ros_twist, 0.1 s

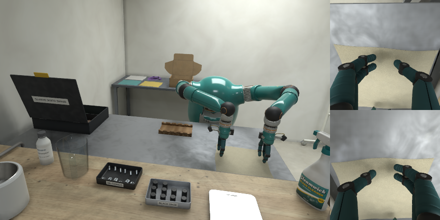R 608 22 33, -1 0 -100, -100 5 1, 39, tips 0 -29 145, 12 28 147, -12 28 147. L 620 229 35, 0 0 -100, 100 -5 0, 39, tips 0 28 146, 12 -27 147, -12 -27 147. Base. Camera 1613 -125 621, -92 -15 -36, -17 98 3

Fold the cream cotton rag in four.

right_twist: {linear: {x: -0.002, y: 0.000, z: -0.042}, angular: {x: 0.00, y: 0.00, z: 0.00}}
right_gripper: {position: 0.039}
right_thumb: {thumb_x: 0.000, thumb_y: 0.000, thumb_z: 0.000}
right_index: {index_x: 0.000, index_y: 0.000, index_z: 0.000}
right_middle: {middle_x: 0.000, middle_y: 0.000, middle_z: 0.000}
left_twist: {linear: {x: 0.000, y: -0.001, z: -0.043}, angular: {x: 0.00, y: 0.00, z: 0.00}}
left_gripper: {position: 0.039}
left_thumb: {thumb_x: 0.000, thumb_y: 0.000, thumb_z: 0.000}
left_index: {index_x: 0.000, index_y: 0.000, index_z: 0.000}
left_middle: {middle_x: 0.000, middle_y: 0.000, middle_z: 0.000}
cmd_vel: {linear: {x: 0.000, y: 0.000}, angular: {z: 0.00}}
